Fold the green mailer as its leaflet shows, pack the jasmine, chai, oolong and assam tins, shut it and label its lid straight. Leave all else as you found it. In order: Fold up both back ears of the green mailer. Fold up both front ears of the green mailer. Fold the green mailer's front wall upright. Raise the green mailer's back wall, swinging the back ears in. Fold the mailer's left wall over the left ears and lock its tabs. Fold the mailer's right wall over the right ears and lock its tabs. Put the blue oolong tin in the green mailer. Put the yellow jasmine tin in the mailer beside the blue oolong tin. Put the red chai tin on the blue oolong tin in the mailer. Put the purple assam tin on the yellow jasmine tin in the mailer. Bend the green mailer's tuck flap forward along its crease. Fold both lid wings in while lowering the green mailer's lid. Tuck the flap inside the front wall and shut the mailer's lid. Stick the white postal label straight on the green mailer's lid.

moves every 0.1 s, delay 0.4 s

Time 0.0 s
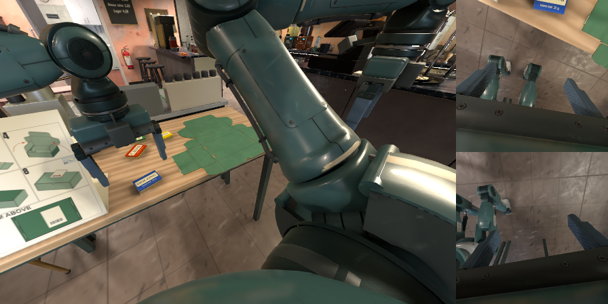C538 R573539331501600500574499567110e499493320 L451558314500600501574500567110e408514253 E458538

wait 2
L499500503502501500500
L496500506504503501500
L494499511507506501500
L492498515510508502500
L489497519513510503500
L487495523516513505500
L485492526519516506500e490498490
L483488529521518509500
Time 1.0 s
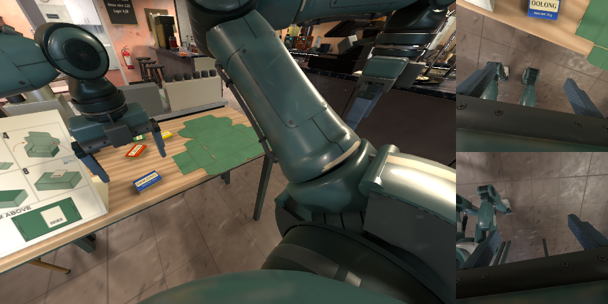C538 R573539331501600500574499567110e499493320 L449558317499600508578496562110e408514252 E458538

L482483531523521512500
L482477532525524515500
L483470531527526518500
L484463530529528523500
L488458525529529528500
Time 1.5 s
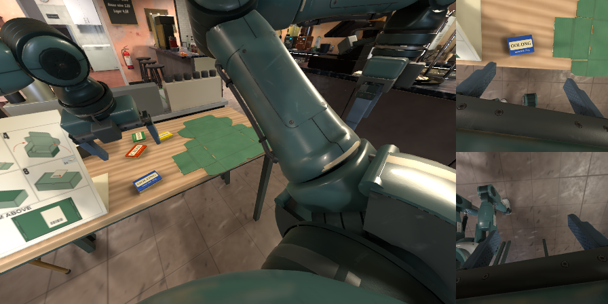C538 R573539331501600501574499567110e499493320 L442554330494592540593491536110e403514248 E458538

L492453519530530533500
L498448512532531538500
L505446503533530543500
L513446494534530548500
L520449483534529552500
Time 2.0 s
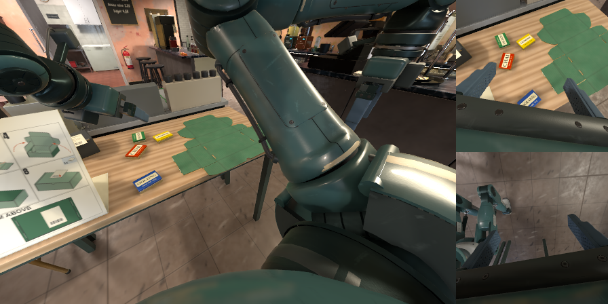C538 R573539331501600500574499567110e499493320 L434536345494558581596525490110e396515240 E458538

L527456472535528555500e486505473
L534465462537526558500e487509475
L537477455538525559500e488510475
L537488451539524559500
L532501452537523556500
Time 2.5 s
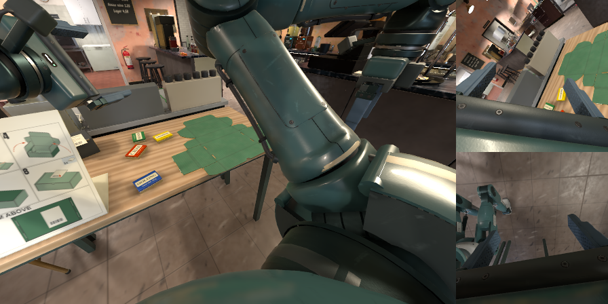C538 R573539331501600500574499567110e499493320 L440509342519506598533594488110e389515228 E458538

L525512455535521552500
L516523459533521550500
L507532464531520548500
L498540468528520547500
L490547470525520546500
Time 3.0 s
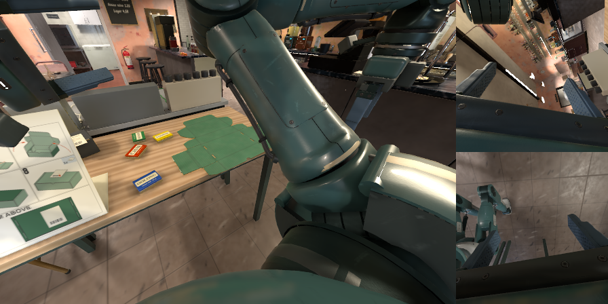C538 R573539331501600500574499567110e499493320 L458502318565490576447565554110e383519215 E458538

L481552472522520545500e496511489
L472555474519520544500e496512489
L464555476515520543500e497510490
L458553477511520541500e498507491
L453550477508519539500e498507489
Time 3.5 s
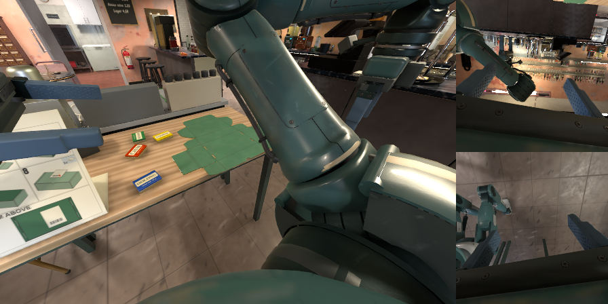C538 R573539331501600500574499567110e499493320 L458521300584524550455477586110e380524208 E458538

L448545476504518537500e498508489
L447538476501517534500e499505491
L447533476498516531500e499505491
L448527476496514528500e499506492
L451521475494512525500e499506492
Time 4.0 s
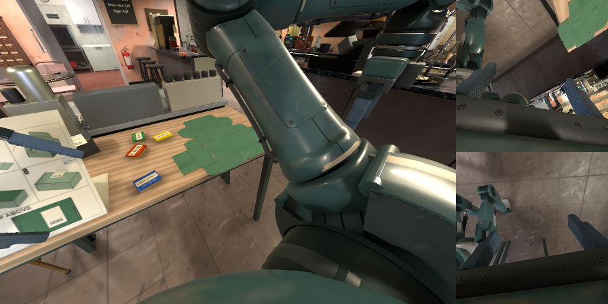C538 R573539331501600500574499567110e499493320 L437549288563570534517445582110e379530202 E458538

L456516477493510521500e500502494
L460512478492509519500e500502495
L465508479492508516500e500502495
L471505481493506513500e500503497
L476503484493505510500e500502498
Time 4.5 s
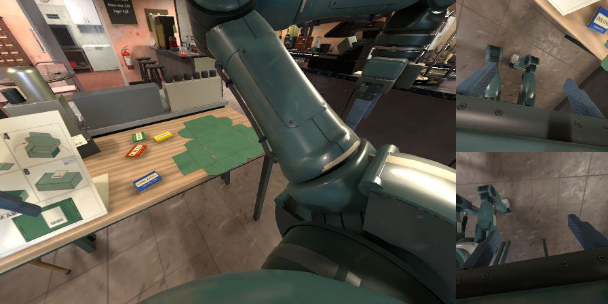C538 R573539331501600501574499567110e499494320 L410564276527595517560469574110e378534197 E458538

L481502487494504508500e500501498
L486501490496502506500e500502498
L492501494498501503500
hold
hold
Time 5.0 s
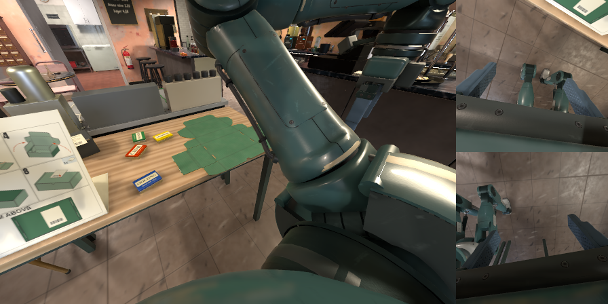C538 R573539331501600500574499567110e499493320 L394566266504600503573495569110e378534194 E458538

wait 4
R501500499
R502500498500499499500
R504500497499498499500e501503505
R505499497499497499500e502506508
R507499496499496498500e503507509 L500500500
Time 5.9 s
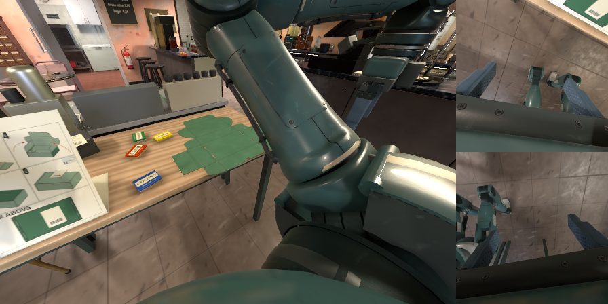C538 R573539331501600500574499567110e499493320 L391567264500600500574500568110e378535193 E458538

R508499494498495497500e502507508
R509498492498494497500e503508510
R510497491498493497500e505509511
R511497490497493496500e505512513
R511496489496492496500e506513514
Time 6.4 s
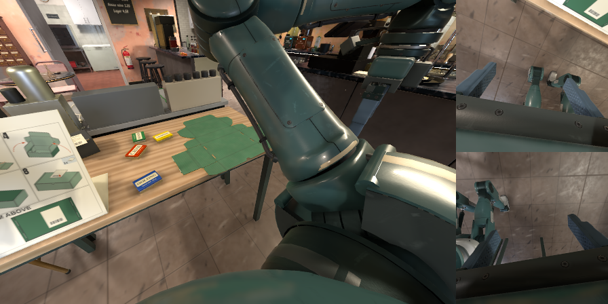C538 R575539330503600499571499570110e500495323 L391567264500600500574500568110e378535193 E458538

R512495488496491495500e506514514
R513493487496490495500e508515516
R512492486495490494500e508517516
R512491485493489494500e509518516
R511489483492488493500e511519516
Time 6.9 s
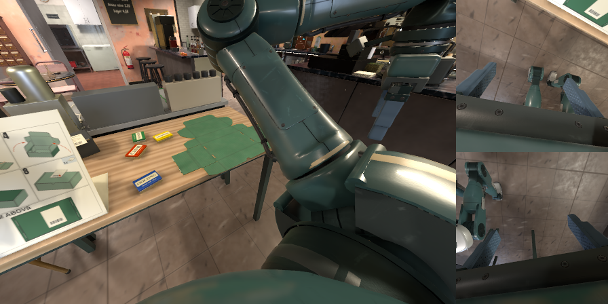C538 R580537325509599495562498578110e502500329 L391567264500600500574500568110e378535193 E458538

R511487482492487493500e513521517
R509485482491487493500e514523517
R508483482489486493500e515523516
R506481482487486492500e516524515
R504480482486485492500e518526515
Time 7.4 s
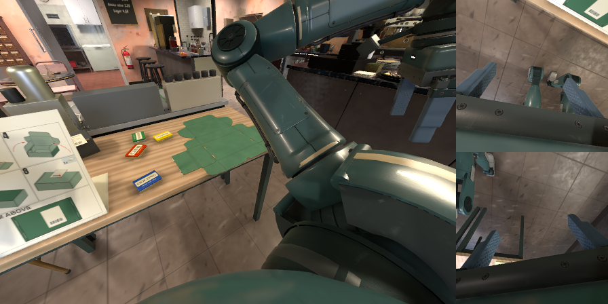C538 R587533318522597488545501589110e507509337 L391567264500600500574500568110e378535193 E458538

R501478483485485492500e520527514
R498476483483485493500e522527513
R495475484480485493500e523527511
R492474486478485493500e524526509
R488474488477486494500e525527508
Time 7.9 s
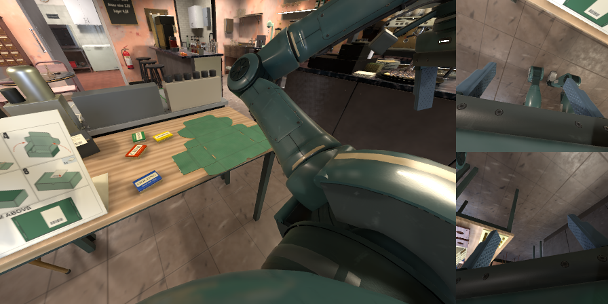C538 R590525309537590478525513596110e515521345 L391567264500600500574500568110e378535193 E458538

R485474489475486494500e526526506
R482474491473487495500e528526504
R478475494472489496500e529524503
R475477497470490496500e532524501
R472479500468492497500e534522499
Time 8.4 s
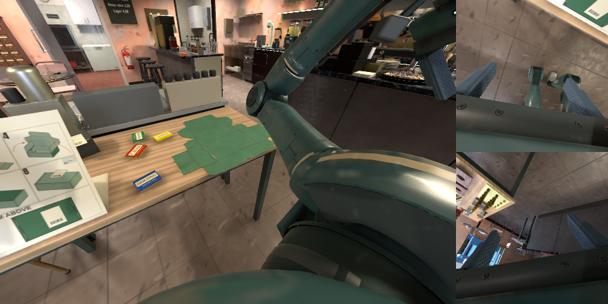C538 R586510301558572461502547588110e527535350 L391567264500600500574500568110e378535193 E458538

R470481503466494498500e533520497
R468484506465496499500e533516495
R466488508464498500500e532517494
R465492510464502501500e534512492
R464496512464505501500e533510491
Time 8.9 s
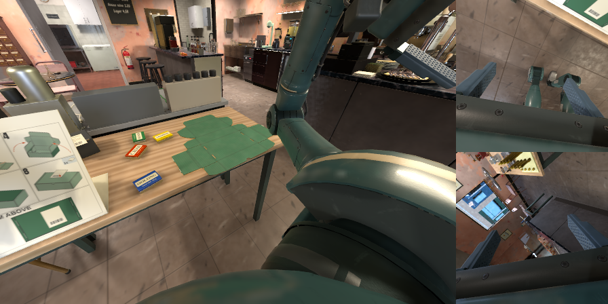C538 R574498298573540444493585552110e542547352 L391567264500600500574500568110e378535193 E458538

R464501513465508501500e534507489
R459508512467512501500e531504489
R452519505475518500500e527499490
R448533493494520498500e516496495
R450542484514519494500e503493500
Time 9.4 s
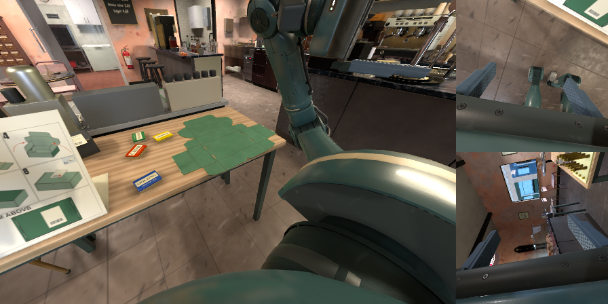C538 R557493303573498432493599491110e559555348 L391567264500600500574500568110e378535193 E458538

R456544480528515491500e494493504
R458544481532514489500e489491506
R460544486533513489500e487489507
R461546492533514489500e489489506
R463545498532514489500e488489506
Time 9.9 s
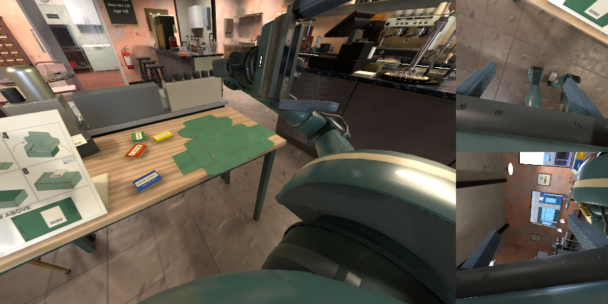C538 R533505303551478417489594468110e570555345 L391567264500600500574500568110e378535193 E458538

R465544504531515490500e489489505
R466543510530515491500e490488504
R468541514529515492500e490489504 L500499500500500501500
R471539519528515492500e491489503
R473536523527515493500e492489503
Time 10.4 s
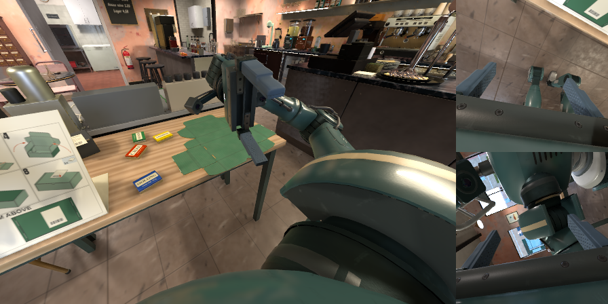C538 R513529297530521407507597524110e564550348 L391567264500600500574500568110e378535194 E458538

R476532526526515494500e494486502
R478529528525515495500e495488502
R480524530524514496500e493489502
R483522530523513496500e492492502
R485517531522512497500e493489501
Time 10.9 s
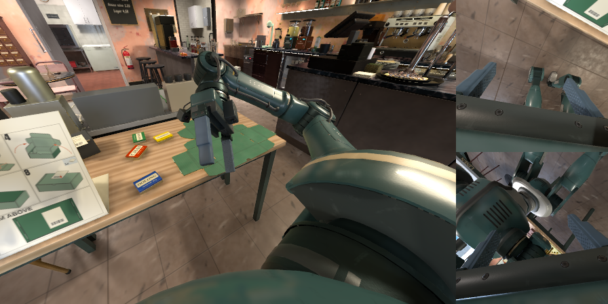C538 R497551305514562423532571563110e559545350 L391567264499600500574500568110e378535193 E458538

R487514531520511498500e495490501
R488512530519511499500e497490500
R490509528517510499500e498490500
R492506526515509499500
R493503524514508499500
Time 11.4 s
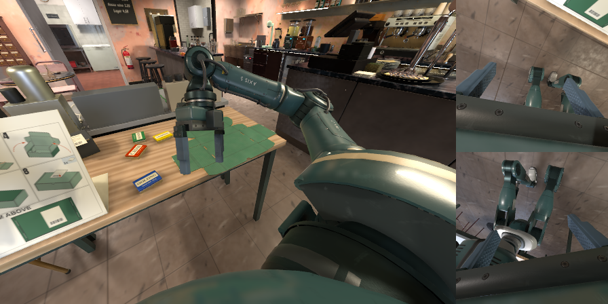C538 R487562320505588453553537576110e555539350 L391567264500600500574500568110e378535194 E458538

R494503523513507500500
R495501520511506500500e497494500
R497500517510505500500e499494500
R497500514508504500500e499495500
R498500511506503500500e499495499
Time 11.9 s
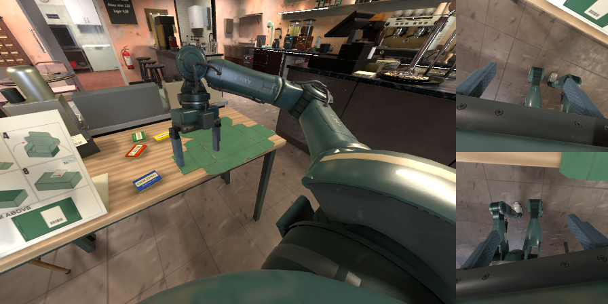C538 R482567335501598481567513573110e553535351 L391567264500600500574500568110e378535194 E458538

R498500508504503500500
R499499505503502500500
hold
hold
hold
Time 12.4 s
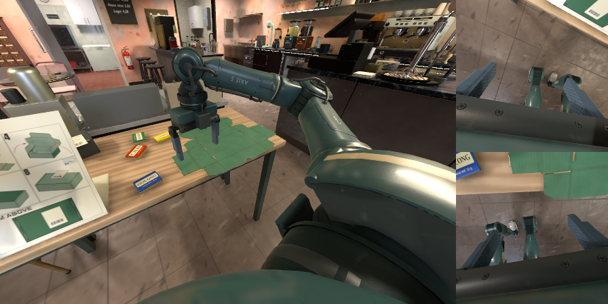C538 R480567343501600497573501568110e552532351 L391567264500600500574500568110e378535193 E458538

B501499500
B502496499
B504491497
B506487496
B508483494
B510480493
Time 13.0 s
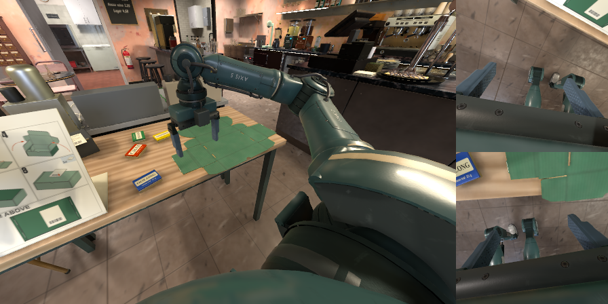C538 R480566344500600500574500567110e552531351 L391566264500600500574500568110e378535194 E458538

B512476492
B514473492
B515469491
B516467490
L500500500 B517464488
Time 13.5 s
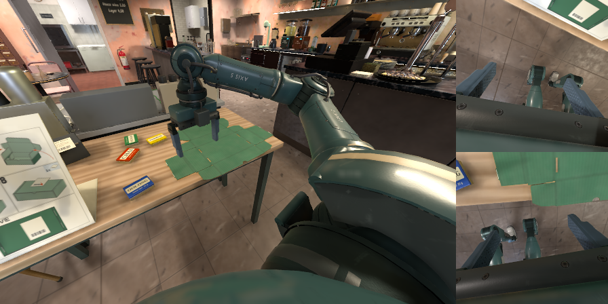C538 R480566344501600500574499567110e552531351 L391566264500600500574500568110e378535194 E458538

B517463488
B518462488
B519461488
B520460487
B519459487
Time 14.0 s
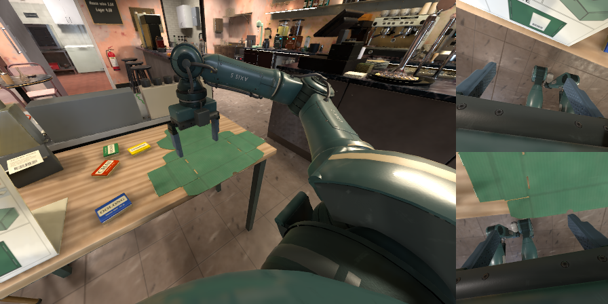C538 R480566344500600500574500567110e552531351 L391566264500600500574500568110e378535194 E458538

B519460487
B519461487
B519462487
B517463488
B517465489
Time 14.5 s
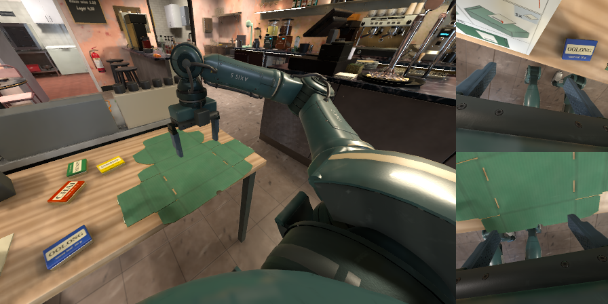C538 R480566344500600500574500567110e552531350 L391566264500600500574500568110e378535194 E458538

B516467490
B515470491
B513473491
B511477492
B510480493
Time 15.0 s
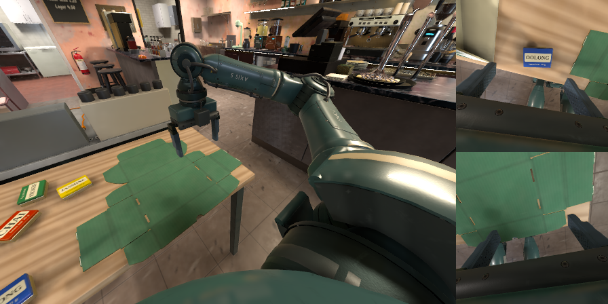C538 R480566344500600500574500567110e552531350 L391566264499600500574500568110e378535194 E458538

B508483495
B506487496
B504491497
hold
hold
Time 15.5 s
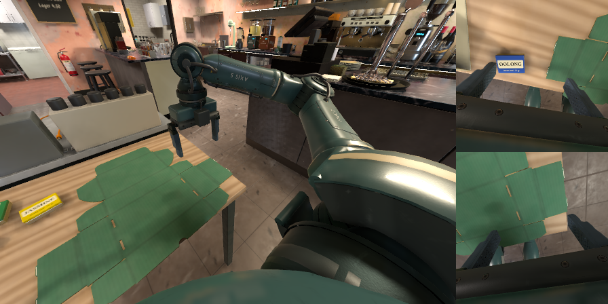C538 R480566344500600500574500567110e552531350 L391566264500600500574500568110e378535194 E458538

hold
hold
hold
E503500
E519502
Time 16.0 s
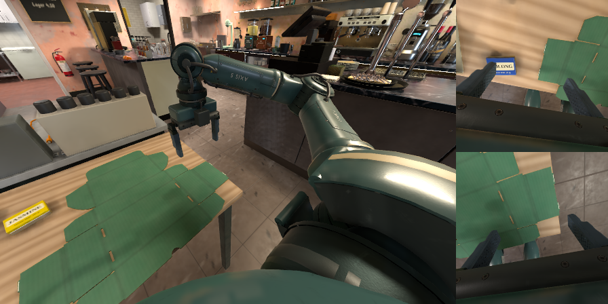C538 R480566344500600500574500567110e552531350 L391566264500600500574500568110e378535194 E458538

E549505
E584508
E615511
E634513
E639513
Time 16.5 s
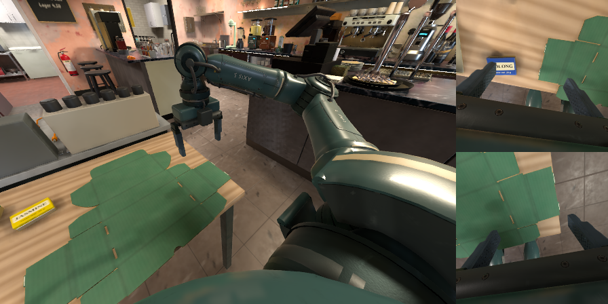C538 R484566345500600500576500564110e556531349 L392566267500600500576500565110e377535198 E460538

E627512
E600509
E563506
hold
hold
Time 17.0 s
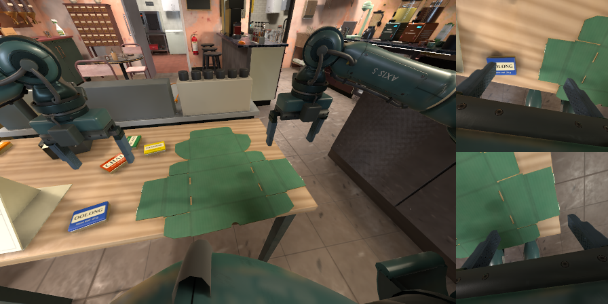C541 R552565335500600500600500509110e613530297 L432565324500600500600500510110e380534276 E495541

hold
hold
hold
hold
R504513514500499499460 L512513508500499501460e508496506
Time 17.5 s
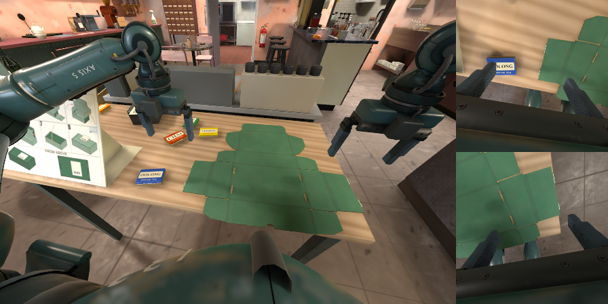C543 R579564317500600500598500481110e627530263 L461564340500600500598500481110e397533309 E511543

R509527528500498498460 L524526516500498502460e520498515
R512535535499498497460 L531533521500498503460e528504520
R512534534500498497460 L531533520501498503460
R511533533500497497460 L530532519501498503460
R511533534500497497460 L530532520501498503460
R510531533500498497460 L531532521501498503460
R508527527500498497460 L528530518501498503460
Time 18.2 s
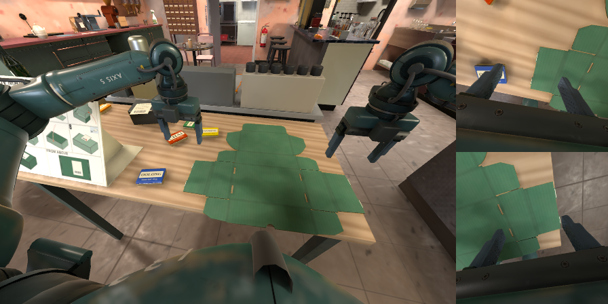C543 R582573326503600499598497483088e624533267 L469573346497600500599503483086e404533314 E511543

R505516516500499498460 L518519511501499502460
R502506506501500499460 L506507504501500500460
R500500501501500500466
hold
R500500500
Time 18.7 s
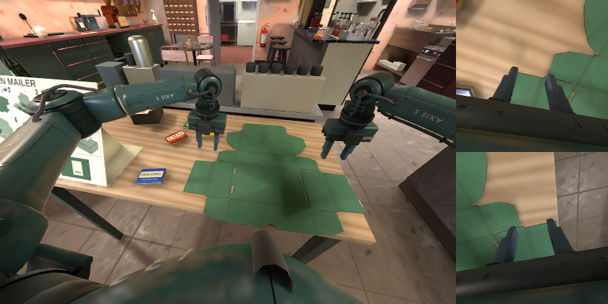C543 R587589342508600498599492487043e618538277 L485589356491600501599509487041e422539323 E511543

hold
R500502500 L500502500
R499513500 L501514499
R498525499 L501525499
R498527499 L502527499
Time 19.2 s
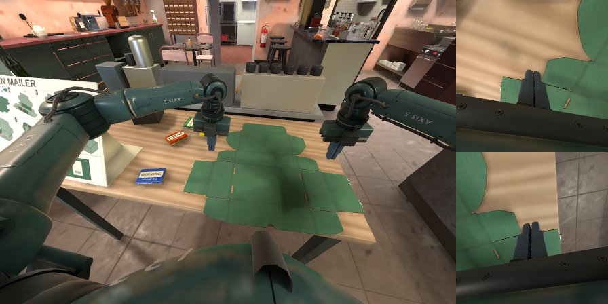C543 R587591344509600499599491487000e617539278 L486591357491600501599509487000e424540323 E511543

R498520500 L502520500
R499510500 L501510499
R500505501
hold
L501510499
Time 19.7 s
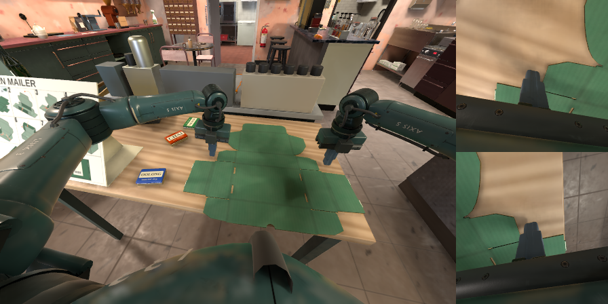C543 R587599344509600498599491487000e617542278 L487599357491600501599509487000e424543323 E511543

hold
R501504501
R501506501
R501507501
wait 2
R494505503 L508506498
R488503505 L513503499
R484502510500501500500 L512502508499502500500
R485502514500503500500 L503502520499503499500
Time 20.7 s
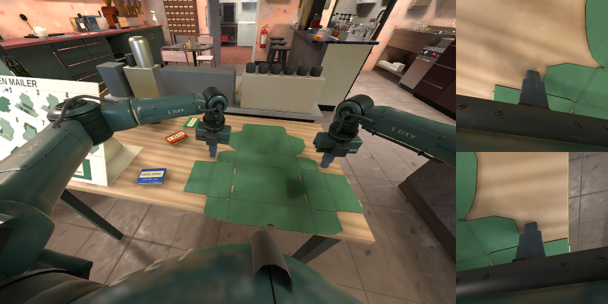C543 R587601344508600499599492487000e617543279 L487599357492600502599509487000e424544324 E511543

R487502517500504501500 L495502530500504499500
R485502519501504501500 L493502533500505499500
R484502519501504501500 L492502533500505500500
R485502518501504501500 L493502531500504500500
R489502513 L496502521
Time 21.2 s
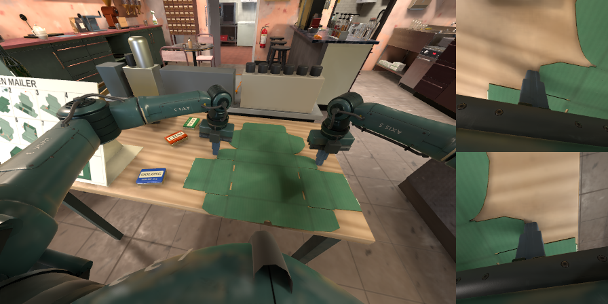C543 R582601348510600498598490484000e613543282 L489599362491600501598509485000e428544325 E511543

R493502507500501501500 L499502510
hold
hold
R498503499501499501500 L506503495
R500503497501498501500 L510503490501499499500
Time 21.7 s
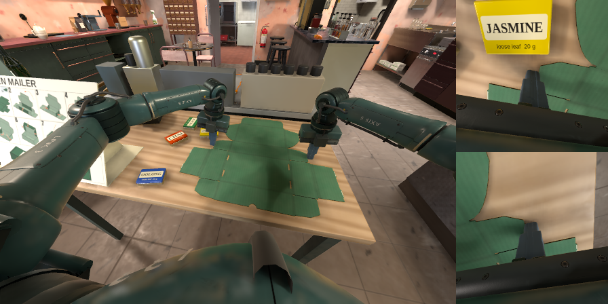C543 R578601354510600498597490478000e606543288 L486599374491600501597509479000e433543326 E511543

L511503489500499499500
L510502492
R498503499 L508498496
L508495496
L509490497499501497500
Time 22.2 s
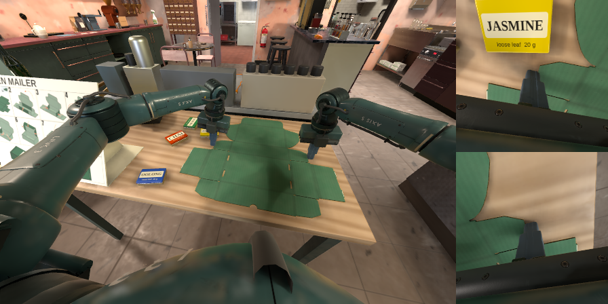C543 R578601354510600498597490479000e607543288 L486599373490599503597510480000e433543326 E511543

L510486497499501495500
L513483497498501492500
L516481497497501490500
L520480496497500490500
L524481494498500490500
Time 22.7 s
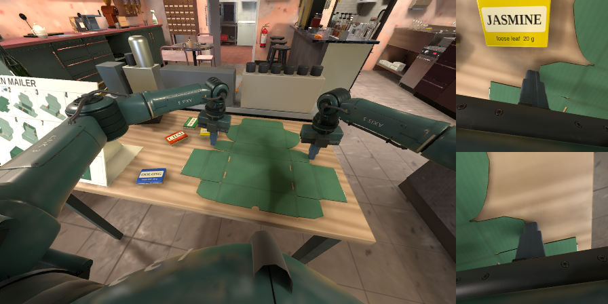C543 R579601354510600498597490479000e607543287 L487596372490600502598510480000e432542326 E511543

L529485493498501490500
L532490493498501491500
L534498492498501492500
L532507493498500493500
L528516493498500494500
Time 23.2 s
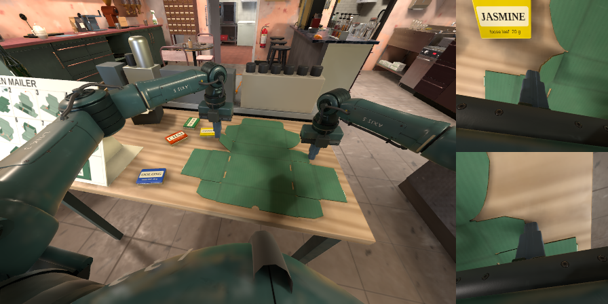C543 R579601354510599498597490479000e607543288 L493586371504600500598496481000e432539326 E511543

L525519494
L518519496500501498500
L511524498
L504527499
R496503500 L501524500
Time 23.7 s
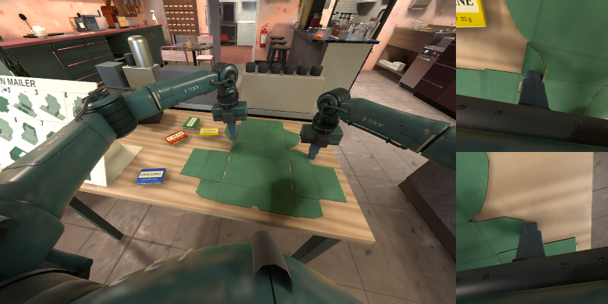C543 R579601354510600498597490479000e607543287 L508586367516599497597484480000e438541326 E511543

R494503500 L500516500
R492503501
R494503501
R495502501
R495499501
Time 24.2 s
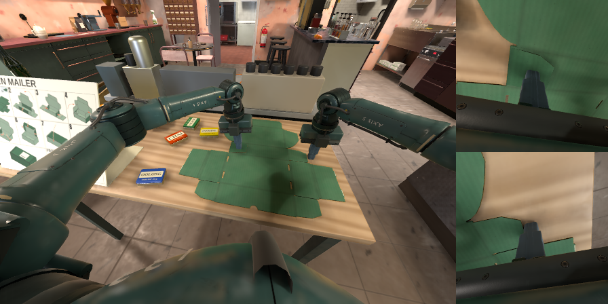C543 R578601354509600498597490480000e607543288 L513597367517598497596482480000e441547326 E511543

R495495501
R495490501500500502500
R495487501500500504500
R492483502501499507500
R489480503502499509500
